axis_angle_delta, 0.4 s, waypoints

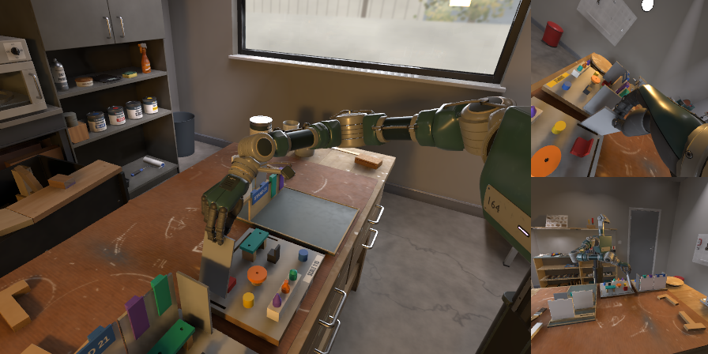R 621 -101 191, 20 24 -95, 47 83 31, 1, tips 15 40 125, 23 56 125, 7 56 126, -10 38 59, -21 40 53. Base. Camera 536 458 656, -2 -87 -49, -100 1 2

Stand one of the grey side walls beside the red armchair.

position: -0.2 0.4 -2.2; rotation: 0.18 -0.42 0.89 1.0; gripper: 0.0; thumb: 0.1 1.5 -0.6; index: -0.1 -0.6 -0.2; middle: -0.1 -0.7 -0.3; ring: 0.0 0.0 0.0; little: 0.0 0.0 0.0
base: 0.0 0.0 0.0
